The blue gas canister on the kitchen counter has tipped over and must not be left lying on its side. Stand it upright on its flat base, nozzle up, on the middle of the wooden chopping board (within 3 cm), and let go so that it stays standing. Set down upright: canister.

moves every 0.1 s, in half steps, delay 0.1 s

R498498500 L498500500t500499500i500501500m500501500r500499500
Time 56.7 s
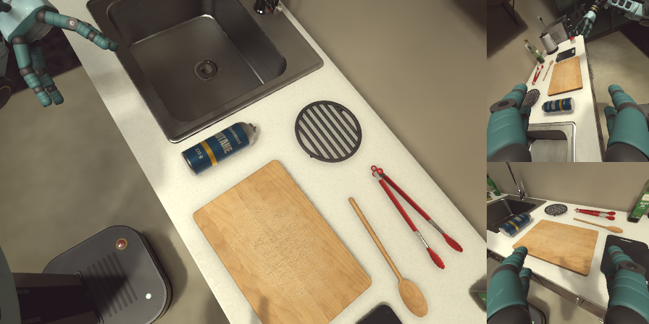C569 R517640212544548576585503448112t519434631i519566631m481566631r481434631e432657154 L440614331569541440428541445112t519566631i519434631m481434631r481566631e369658347

L504502499499496504500t500495500i500505500m500505500r500495500
L516508501498490510500
L530514502494482517500t500495500i500505500m500505500r500495500
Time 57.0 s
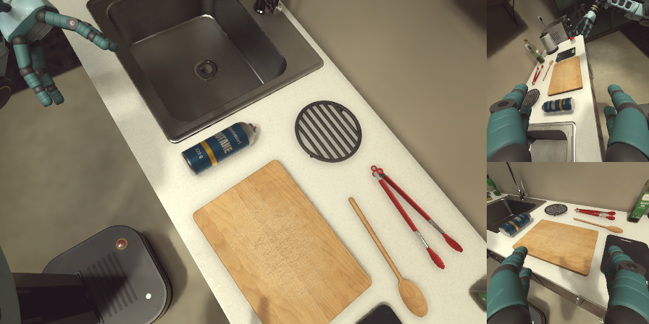C569 R517640212544548576585503448112t519434631i519566631m481566631r481434631e432657154 L441615331569542441428541444112t519564631i519435631m481435631r481565631e369658347

L544520503492474527500
L554524503489468532500t500490502i500515503m500515503r500485503
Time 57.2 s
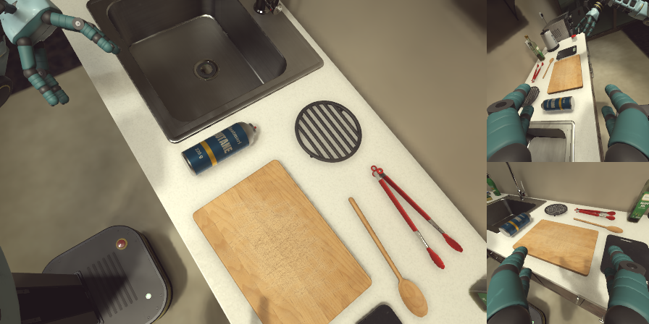C569 R517640212544548576585503448112t519434631i519566631m481566631r481434631e432657154 L443616331569544443428537441106t519561631i519439631m481439631r481561631e369657348

L560528504489466534500t500499500i500501500m500501500r500499500
L562530505488464536500t500490501i500515502m500515502r500485502
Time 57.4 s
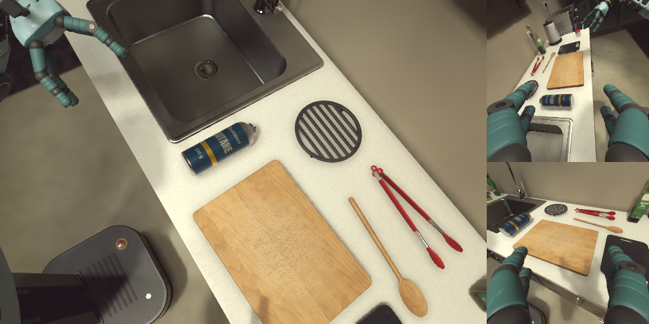C569 R517640212544548576585503448112t519434631i519566631m481566631r481434631e432657154 L447617331570548446430530435100t519558632i519442632m481442632r481558632e369656350

L562532505490464537500t500501499i500499499m500499499r500501499
L564534505490462537500t500503499i500496498m500496498r500504498
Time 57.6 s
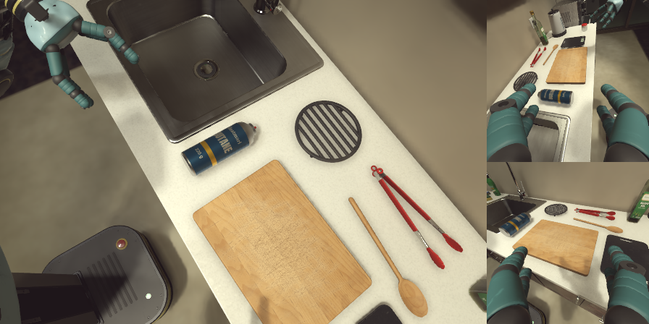C569 R517640212544548576585503448112t519434631i519566631m481566631r481434631e432657154 L452620332569553451433521428093t519555632i519446633m481446633r481554633e371653352

L564536505490462537500i500492498m500492498r500508498e546474516
L564538505490462537500
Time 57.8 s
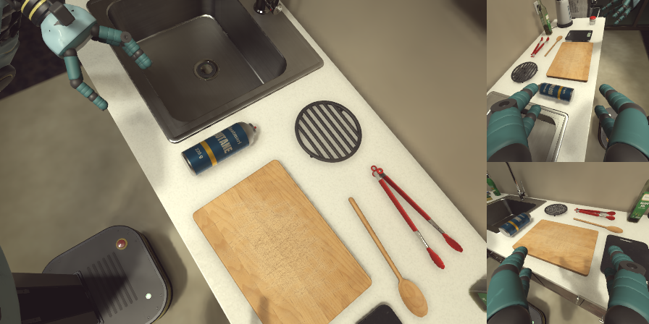C569 R517640212544548576585503448112t519434631i519566631m481566631r481434631e432657154 L457623332568559456439512422091t519555632i519448632m481448632r481552632e373651354

L565538503490462537500
L565538503490462537500
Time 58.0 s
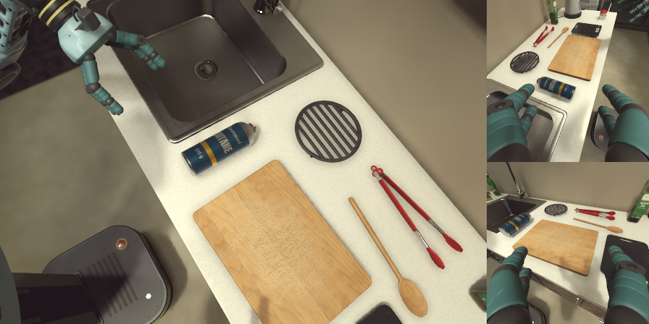C569 R517640212544548576585503448112t519434631i519566631m481566631r481434631e432657154 L462626333566564461446504416098t519558631i519443631m481443631r481557631e377649355

L563540503490462537500
L563542503490462537500
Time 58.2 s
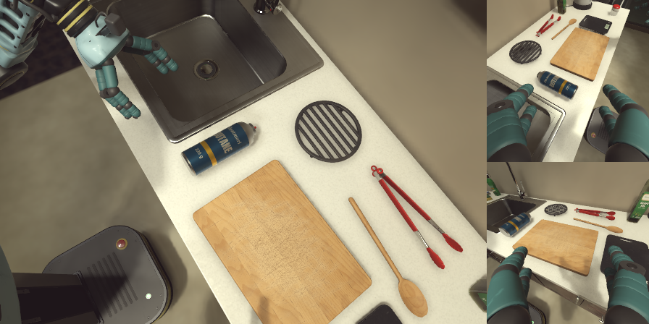C569 R517640212544548576585503448112t519434631i519566631m481566631r481434631e432657154 L467629333562570465454496411099t519558631i519442631m481442631r481558631e381647356

L561544503490462537500
L561544503488462536500
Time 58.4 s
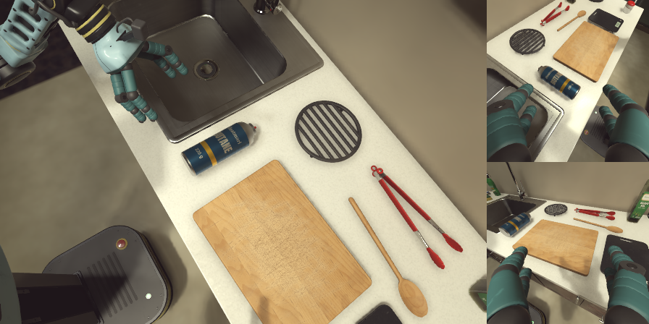C569 R517640212544548576585503448112t519434631i519566631m481566631r481434631e432657154 L472632334558575469464490407099t519558631i519442631m481442631r481558631e386645356

L559544502488462536500e556468495
L555546501490462537500
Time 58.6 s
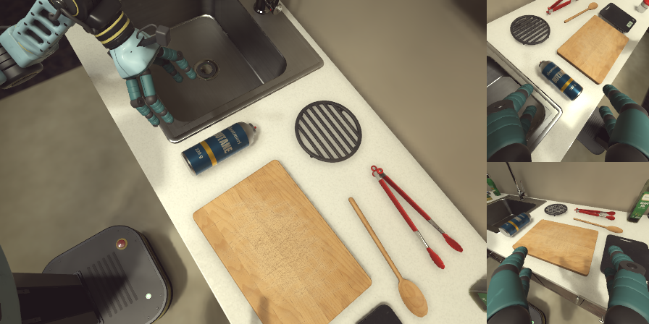C569 R517640212544548576585503448112t519434631i519566631m481566631r481434631e432657154 L477636334553580472474483405099t519558631i519442631m481442631r481558631e391643355

L553546501490464537500
L549546500490464537500
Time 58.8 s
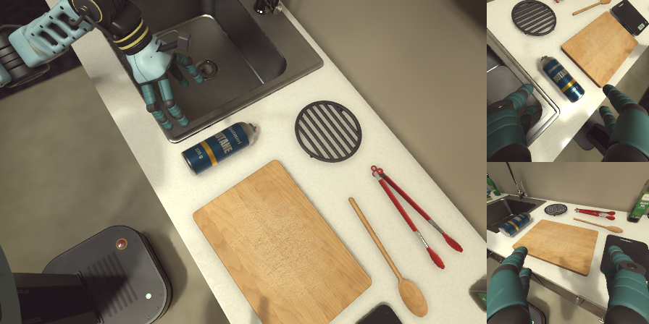C569 R517640212544548576585503448112t519434631i519566631m481566631r481434631e432657154 L481640334548584474485478403099t519558631i519442631m481442631r481558631e395641355

L547546498490464537500e557468483
L544548497490462537500e552466484
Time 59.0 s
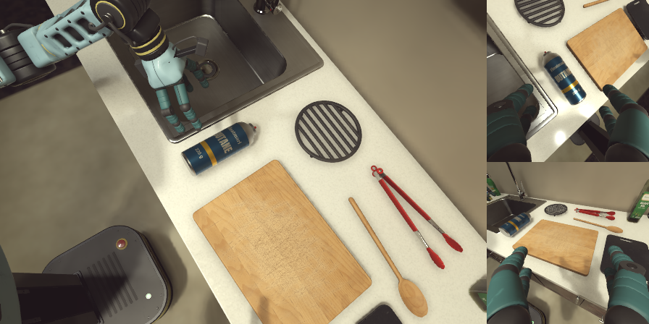C569 R517640212544548576585503448112t519434631i519566631m481566631r481434631e432657154 L485643334541588476497475403099t519558631i519442631m481442631r481558631e400639353

L540548496490462537500
L535546497490462537500
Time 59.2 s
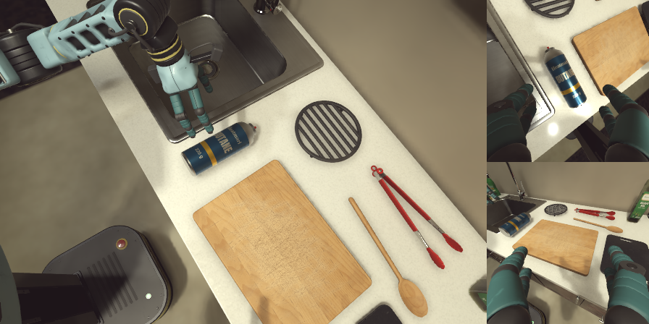C569 R517640212544548576585503448112t519434631i519566631m481566631r481434631e432657154 L489647334534591477509472404099t519558631i519442631m481442631r481558631e404636352

L532546494490464537500
L528546494490464537500
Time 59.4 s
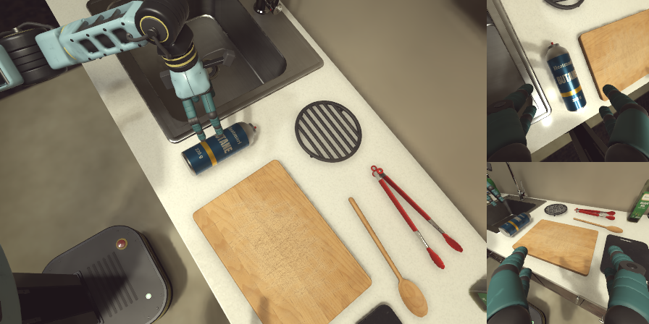C569 R517640212544548576585503448112t519434631i519566631m481566631r481434631e432657154 L492651334527593477521471407099t519558631i519442631m481442631r481558631e408634350

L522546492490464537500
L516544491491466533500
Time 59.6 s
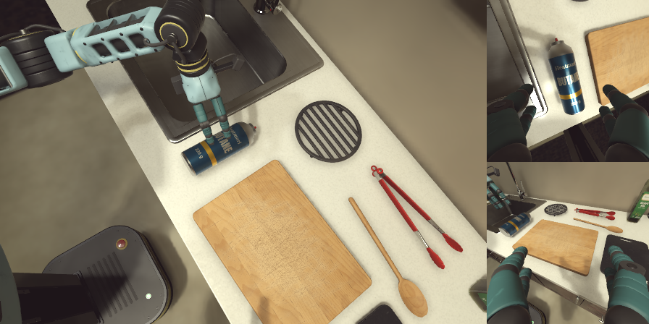C569 R517640212544548576585503448112t519434631i519566631m481566631r481434631e432657154 L494655334520595476533471410099t519558631i519442631m481442631r481558631e413632348

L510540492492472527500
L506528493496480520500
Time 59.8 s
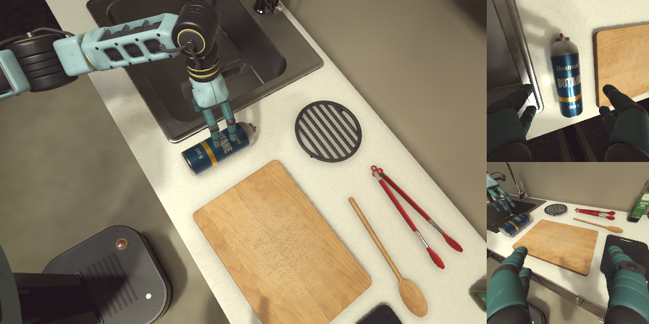C569 R518640212544548576585503448112t519434631i519566631m481566631r481434631e432657154 L496659333513596475544472415099t519558631i519442631m481442631r481558631e416631345

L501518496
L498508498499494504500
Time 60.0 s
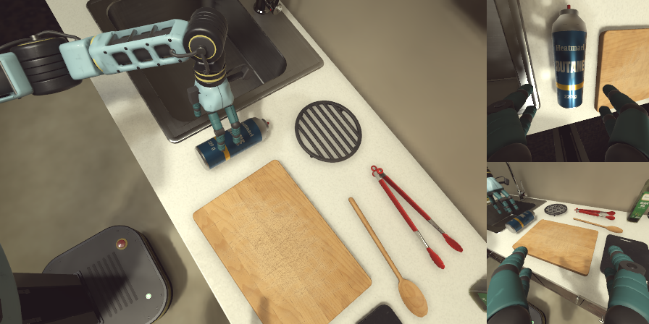C569 R518640212544548576585503448112t519434631i519566631m481566631r481434631e432657154 L497661332508596474551474418099t519558631i519442631m481442631r481558631e418630343

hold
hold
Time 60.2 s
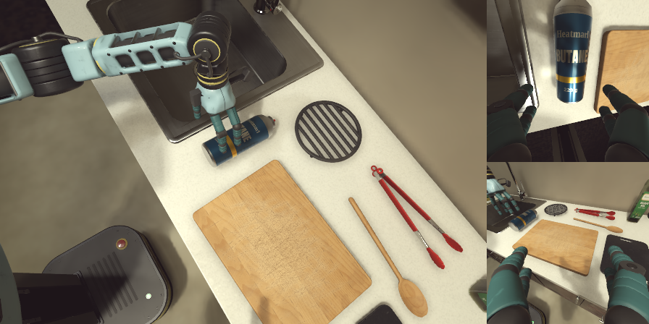C569 R517640212544548576585503448112t519434631i519566631m481566631r481434631e432657154 L497662332507596474553475419099t519558631i519442631m481442631r481558631e419630342

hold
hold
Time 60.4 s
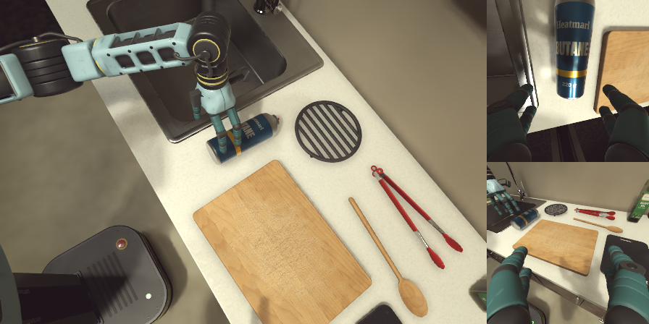C569 R517640212544548576585503448112t519434631i519566631m481566631r481434631e432657154 L497663332507596474554474420099t519558631i519442631m481442631r481558631e419630342

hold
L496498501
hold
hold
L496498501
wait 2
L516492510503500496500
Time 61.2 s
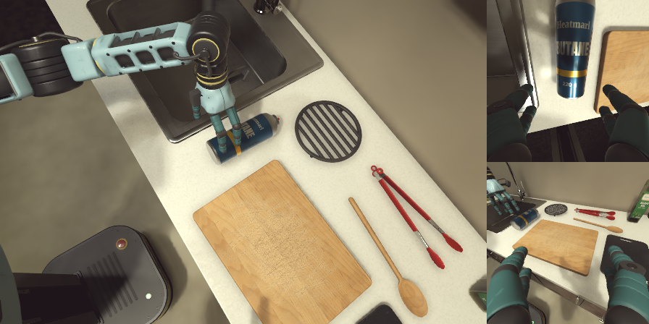C569 R517640212544548576585503448112t519434631i519566631m481566631r481434631e432657154 L497662332507596474554474420099t519558631i519442631m481442631r481558631e419630342

L537488520504500493500
L554492526506502489500
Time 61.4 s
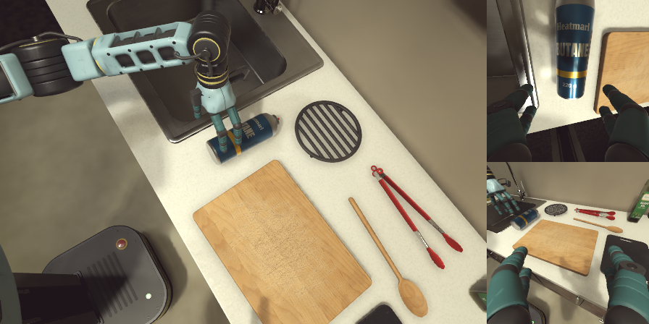C569 R517640212544548576585503448112t519434631i519566631m481566631r481434631e432657154 L498662333508596474553474419099t519558631i519442631m481442631r481558631e419630342

L556500524509502488500
L541504517
